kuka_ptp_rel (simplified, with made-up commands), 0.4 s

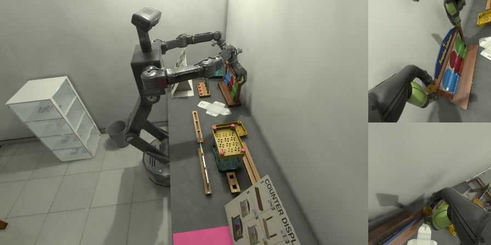R joints 92 -4 -96 51 61 -98 107, 618 -28 207, 0 0 -100, 58 -81 0, 20, tips 14 30 124, 23 65 125, 6 66 125, -10 42 56, -22 42 51. L joints 74 48 -64 75 87 -64 -17, 608 270 208, 1 -1 -100, -77 63 -1, 20, tips 16 -30 124, 23 -63 125, 6 -65 125, -10 -42 56, -22 -41 51. Torso joints 451. Base. Camera 188 -1118 925, 1 72 -69, 99 -9 -8

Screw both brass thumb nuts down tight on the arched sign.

R: PTP_REL {A1 -0.22, A2 -0.40, A3 0.23, A4 -0.60, A5 -0.21, A6 -0.54, A7 0.39}
R: GRIP(29.6)
R: SET_thumb({thumb_x -0.5, thumb_y -12.3, thumb_z 1.5})
R: SET_index({index_x 0.4, index_y 7.6, index_z 0.6})
R: SET_middle({middle_x 0.1, middle_y 7.9, middle_z 1.4})
R: SET_ring({ring_x 1.2, ring_y -0.2, ring_z 1.4})
L: PTP_REL {A1 0.01, A2 -0.21, A3 0.13, A4 -0.46, A5 0.30, A6 -0.16, A7 -1.43}
L: GRIP(29.3)
L: SET_thumb({thumb_x 1.3, thumb_y 10.4, thumb_z 1.4})
L: SET_index({index_x 0.2, index_y -8.9, index_z 0.6})
L: SET_middle({middle_x 0.0, middle_y -7.7, middle_z 0.5})
L: SET_little({little_x -0.4, little_y 1.0, little_z -0.1})
